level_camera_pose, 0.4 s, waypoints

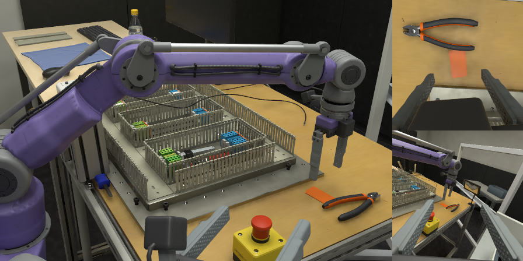R 68 296 360, 49 7 87, 86 -17 -47, 80. L 301 524 841, 0 100 0, -79 0 -62, 80. Camera 593, 0 45 89, 100 0 0
R517574340549507587586483453080 L575631460500600500421500438080

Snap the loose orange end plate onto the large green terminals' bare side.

L575648460500600500422500438047
